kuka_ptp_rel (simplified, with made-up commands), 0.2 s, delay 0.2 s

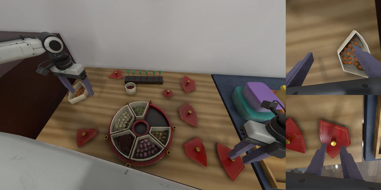R joints 80 75 -93 126 -89 88 59, 297 -306 825, -19 3 -98, -14 -99 0, 34. L joints 94 73 -103 97 91 -82 27, 425 429 834, -4 -1 -100, -5 100 -1, 104. Torso joints 317. Base. Head 14 52. Camera 143 19 1279, 60 15 -78, 25 -97 0

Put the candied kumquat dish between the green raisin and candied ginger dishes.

L: PTP_REL {A1 -0.52, A2 -0.09, A3 0.43, A4 -2.98, A5 0.09, A6 0.75, A7 -0.64}
